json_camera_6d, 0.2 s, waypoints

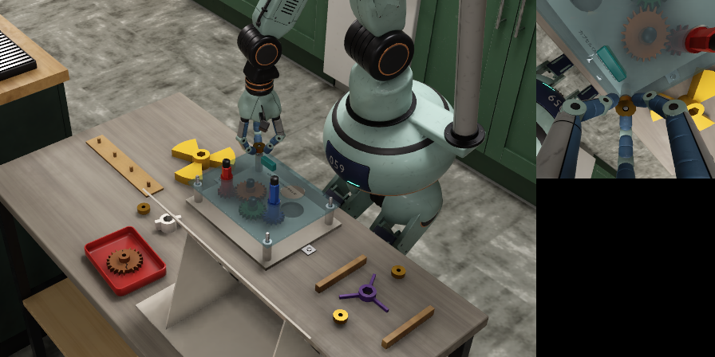R -20 -73 1764, -1 78 63, -92 -25 30, 21, tips 0 -18 146, 16 9 146, -16 10 146. Base. Camera 1115, 2 -78 -63
{"arm": {"position": [-0.020, -0.073, 1.764], "rotation": [-0.393, 0.574, -0.718, -0.920, -0.253, 0.301], "gripper": 0.021, "thumb": [0.000, -0.018, 0.146], "index": [0.016, 0.009, 0.146], "middle": [-0.016, 0.010, 0.146]}, "base": [0.000, 0.000, 0.000]}

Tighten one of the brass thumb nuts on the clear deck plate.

{"arm": {"position": [-0.019, -0.073, 1.764], "rotation": [-0.979, 0.122, -0.164, -0.204, -0.613, 0.763], "gripper": 0.006, "thumb": [0.000, -0.002, 0.138], "index": [-0.006, 0.000, 0.134], "middle": [0.004, -0.004, 0.134]}, "base": [0.000, 0.001, 0.000]}
